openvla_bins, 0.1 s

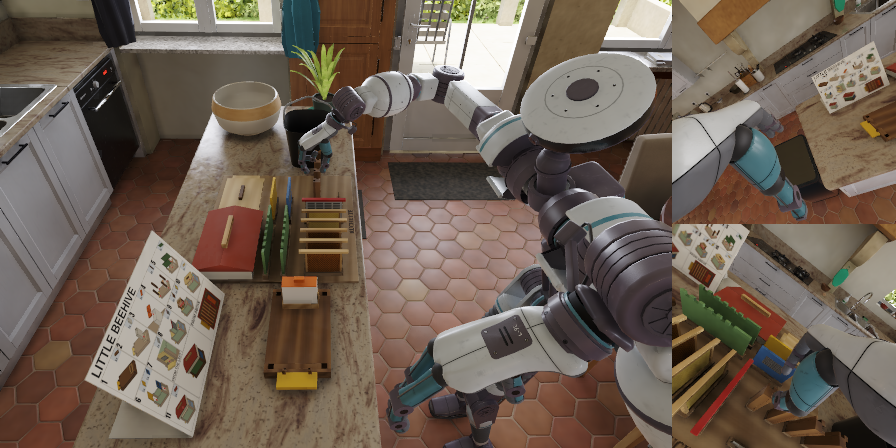R -74 -190 1487, -1 76 66, -99 6 -9, 19, tips 22 30 153, 23 85 155, 9 54 93. L 145 209 514, -1 75 66, 99 -8 11, 119, tips 21 14 152, 30 -130 154, 6 -130 154. Base. Camera 1986, 2 -75 -66

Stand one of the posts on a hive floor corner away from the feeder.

128 122 139 129 131 130 40 128 128 128 128 128 128 128 128 128 128 128 128 128 128 128 255 128 128 128 128 128 128 128 128 128 128 128 128
